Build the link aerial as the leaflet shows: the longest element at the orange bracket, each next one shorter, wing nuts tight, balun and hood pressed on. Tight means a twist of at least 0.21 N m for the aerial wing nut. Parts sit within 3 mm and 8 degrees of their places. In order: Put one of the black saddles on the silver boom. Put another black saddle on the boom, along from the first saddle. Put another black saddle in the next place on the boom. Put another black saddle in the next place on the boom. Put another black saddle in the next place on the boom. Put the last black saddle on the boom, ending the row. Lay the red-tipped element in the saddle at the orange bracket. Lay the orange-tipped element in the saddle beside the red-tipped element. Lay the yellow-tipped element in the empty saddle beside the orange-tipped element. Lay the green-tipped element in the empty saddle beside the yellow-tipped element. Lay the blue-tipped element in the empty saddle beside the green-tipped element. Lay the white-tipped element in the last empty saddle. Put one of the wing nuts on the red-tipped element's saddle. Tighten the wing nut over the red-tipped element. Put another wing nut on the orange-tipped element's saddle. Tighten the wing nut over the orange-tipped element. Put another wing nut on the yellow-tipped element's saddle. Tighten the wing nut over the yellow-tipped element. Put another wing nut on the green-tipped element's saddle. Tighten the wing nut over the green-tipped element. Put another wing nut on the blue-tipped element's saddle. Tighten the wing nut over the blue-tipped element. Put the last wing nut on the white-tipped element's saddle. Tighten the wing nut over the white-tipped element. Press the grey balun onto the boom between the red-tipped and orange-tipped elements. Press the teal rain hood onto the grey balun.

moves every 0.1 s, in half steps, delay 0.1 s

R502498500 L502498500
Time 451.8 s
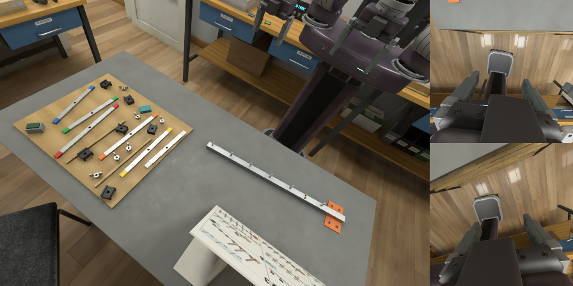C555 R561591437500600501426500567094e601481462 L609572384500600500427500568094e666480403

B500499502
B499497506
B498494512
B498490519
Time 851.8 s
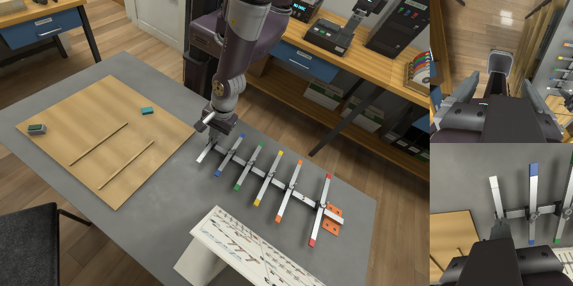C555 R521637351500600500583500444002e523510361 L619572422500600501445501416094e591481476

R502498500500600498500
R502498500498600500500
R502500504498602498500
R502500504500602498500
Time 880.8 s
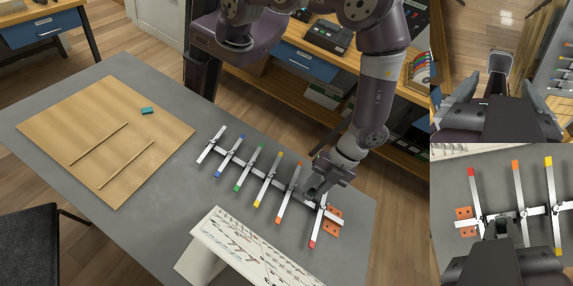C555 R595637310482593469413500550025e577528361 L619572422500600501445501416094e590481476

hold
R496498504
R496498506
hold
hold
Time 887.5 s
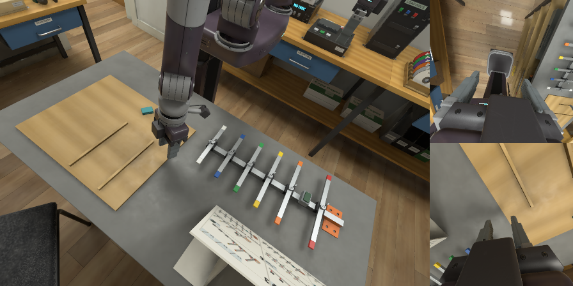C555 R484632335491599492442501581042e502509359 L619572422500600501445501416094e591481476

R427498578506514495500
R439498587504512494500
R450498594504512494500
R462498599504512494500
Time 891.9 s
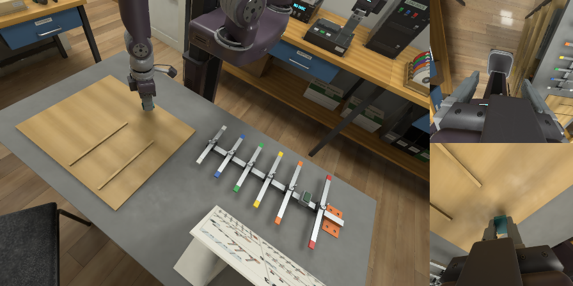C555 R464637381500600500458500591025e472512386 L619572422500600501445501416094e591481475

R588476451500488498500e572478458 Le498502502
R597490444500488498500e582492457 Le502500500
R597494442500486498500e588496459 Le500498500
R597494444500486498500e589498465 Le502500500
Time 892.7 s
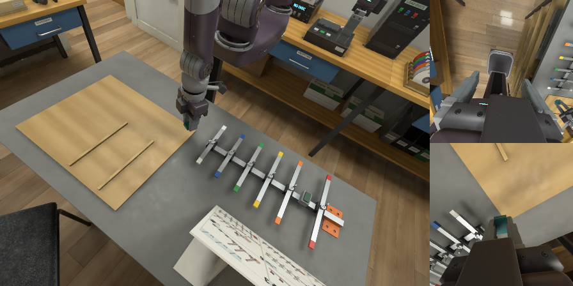C555 R503633359499600500442500581025e504506367 L619572422500600501445501416094e591481476

R599492440500486498500
R597492440498486500500
R597492442498486500500
R599492442500486500500
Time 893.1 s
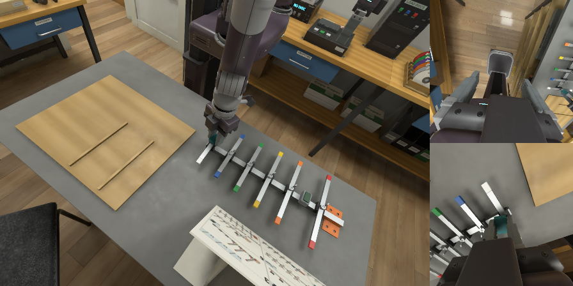C555 R524633347500600500433500575025e523506358 L619572422500600501445501416094e591481476

R601494444500486500500
R603496448500486498500
R603498448500486498500
R601498448498486498500
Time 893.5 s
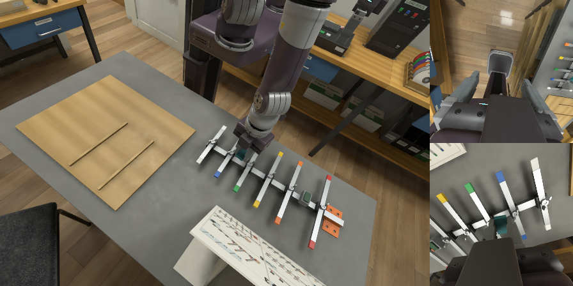C555 R545632334499600500426499567025e540508357 L619572422500600501445501416094e591481476

R599498448498486496500
R598496450500486496500
R601496448500486498500
R601498448498486498500
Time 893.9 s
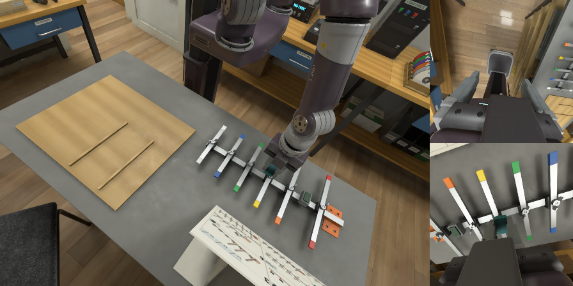C555 R564633324499600500420499560025e552513355 L619572422500600501445501416094e591481476

R598498450498486498500
R590500455498488498500
R578504460498492498500
R559510471498494498500
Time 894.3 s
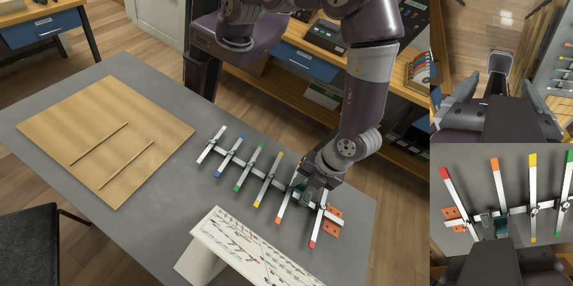C555 R584633312499600500415499552025e563523353 L619572422500600501445501416094e590481476

R538514481
R519510492
R506504500500500498500
R500500504
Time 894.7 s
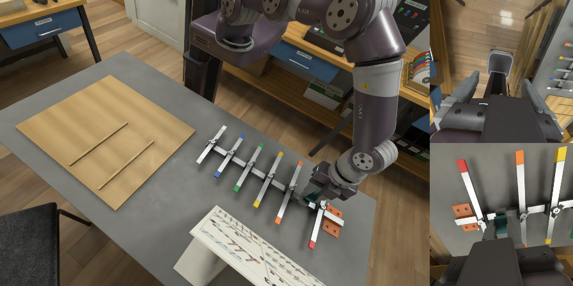C555 R593636307500600500413500550025e568530352 L619572422500600501445501416094e590481476

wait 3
R500498502
hold
R498502502
R496504502
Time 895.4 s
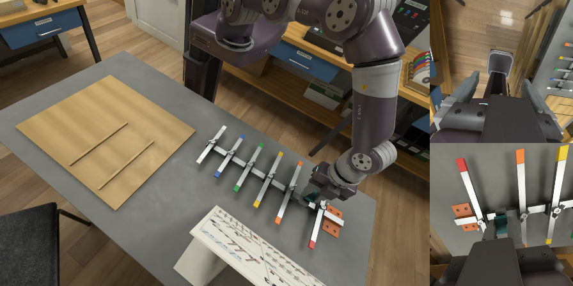C555 R593636307500600500413500550025e567531352 L619572422500600501445501416094e590481476

R496506502
R498508502
R500508502
R500508502
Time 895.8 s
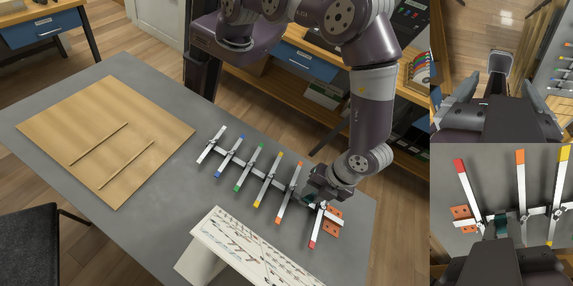C555 R593638307500600500413500550025e567532351 L619572422500600501445501416094e590481476

R500506502
R500506502
R500508504
R500512504
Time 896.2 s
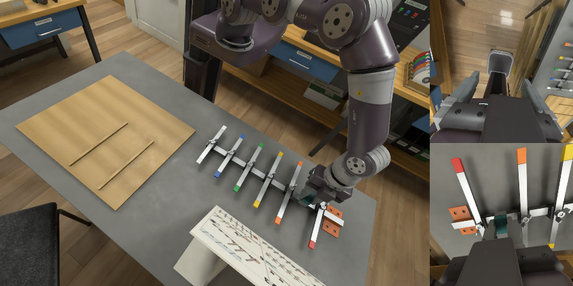C555 R593639307500600500413500550025e568534351 L619572422500600501445501416094e590481476

R500514504
R500518504
R500522502
R500524502
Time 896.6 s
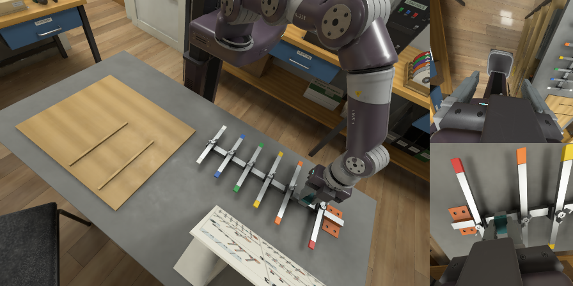C555 R593640307500600500413500550025e568534351 L619572422500600500445501416094e591481476

R500500500
R500500502
hold
hold
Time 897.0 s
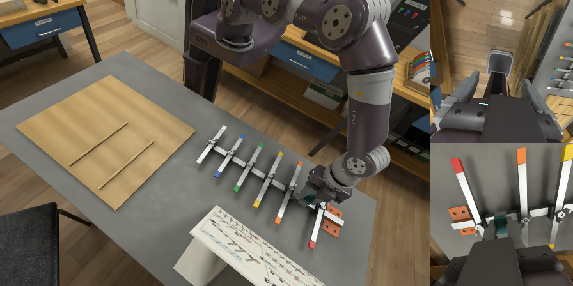C555 R593640307500600500413500550025e568534351 L619573422500600501445501416094e591481476

hold
hold
R500496504
R500492504
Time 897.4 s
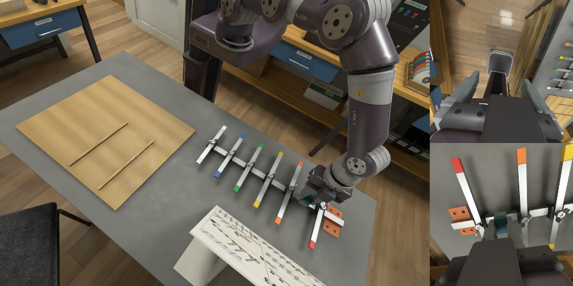C555 R593640307500600500413500550025e568534351 L619572422500600501445501416094e591481476

hold
hold
hold
R500494502500500500511
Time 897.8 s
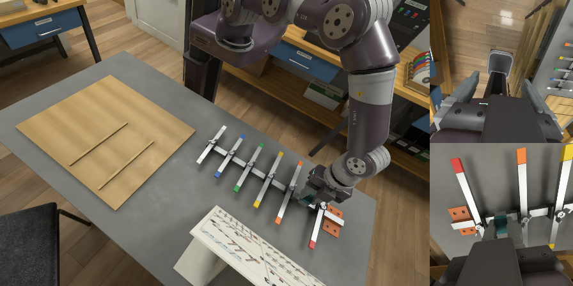C555 R593640307500600500413500550025e568533351 L619572422500600501445501416094e590481476

hold
hold
hold
R498496504
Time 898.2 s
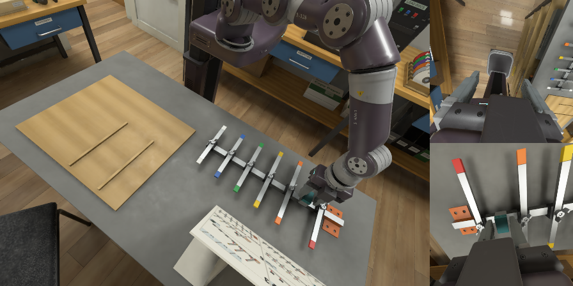C555 R593639307500600500413500550036e568533351 L619572422500600501445501416094e590481476

R500482504
R500464504
R498440506
R495418508
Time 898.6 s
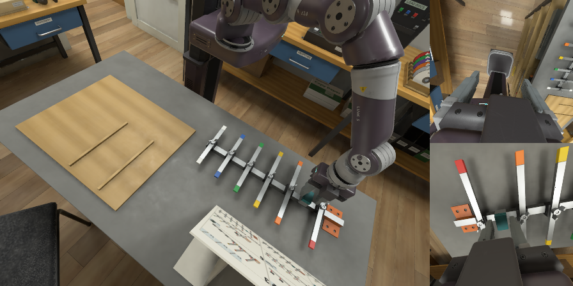C555 R593635307500600500413500550036e567531352 L619572422500600501445501416094e590481476

R491406517
R486406529500500500534
R474418546
R465432561
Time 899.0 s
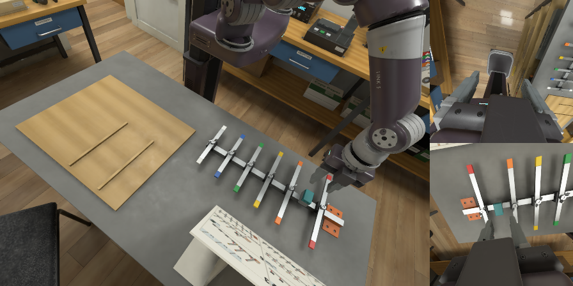C555 R591617310500600499413500550051e564516358 L619572422500600501445501416094e590481476

R456458577
R451482584
R449494586
R451498582
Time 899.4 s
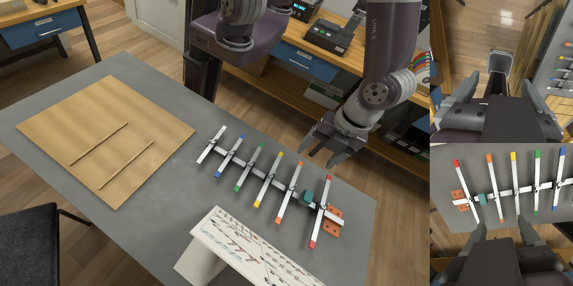C555 R583607325501600499413501550070e557501369 L619572422500600501445501416094e591481476

R458500571
R465500559
R474498544
R484498529
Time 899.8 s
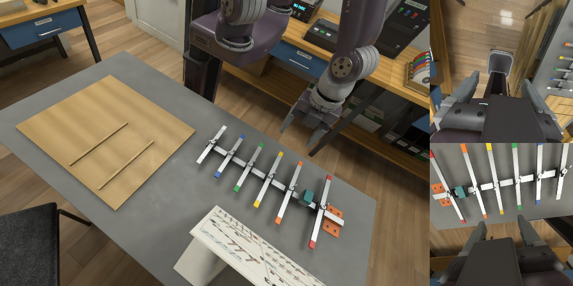C555 R574607340501600499413501550070e552494377 L619572422500600501445501416094e591481476

hold
R498500506
hold
hold
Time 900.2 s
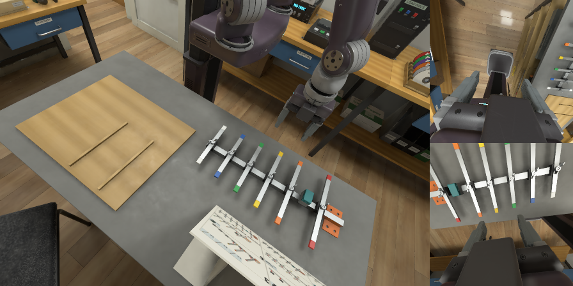C555 R572607343500600500413500550070e551493378 L619572422500600501445501416094e591481476

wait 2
R498496504
R496496504
hold
R498498504
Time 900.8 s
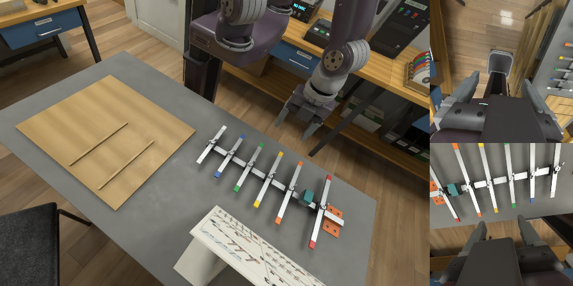C555 R571607344500600500413500550070e551492379 L619572422500600501445501416094e591481476

hold
hold
hold
hold
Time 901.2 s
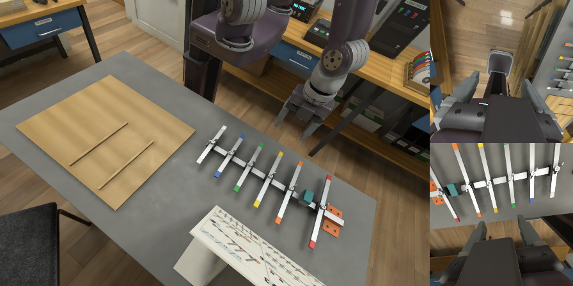C555 R571607344500600500413500550070e551492379 L619572422500600501445501416094e591481476

hold
hold
hold
hold
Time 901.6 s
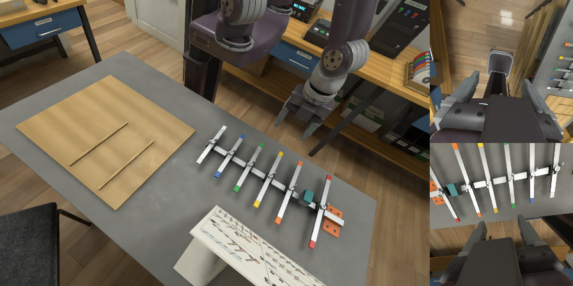C555 R571607344500600500413500550070e551492379 L619572422500600501445501416094e591481476

done
